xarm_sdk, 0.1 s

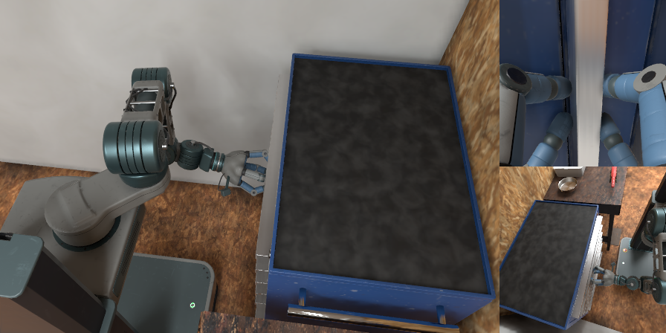R 369 -415 732, -1 -97 -26, 71 18 -68, 39, tips 0 -28 155, 30 0 156, 0 30 156, -27 0 155. Camera -330 -441 1819, 55 8 -83, 13 -99 -1
arm.set_servo_cartesian([368.7, -415.2, 732.2, -110.5, 43.1, 165.3])
arm.set_gripper_position(204)
arm.move_thumb(0.0, -27.7, 154.7)
arm.move_index(29.7, 0.0, 156.3)
arm.move_middle(0.0, 29.9, 156.2)
arm.move_ring(-27.3, 0.0, 154.6)

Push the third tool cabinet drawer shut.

arm.set_servo_cartesian([368.8, -413.4, 731.9, -111.1, 43.1, 165.0])
arm.set_gripper_position(353)
arm.move_thumb(0.0, -44.7, 157.7)
arm.move_index(44.7, 0.0, 157.3)
arm.move_middle(0.0, 44.8, 157.2)
arm.move_ring(-45.3, 0.0, 157.6)
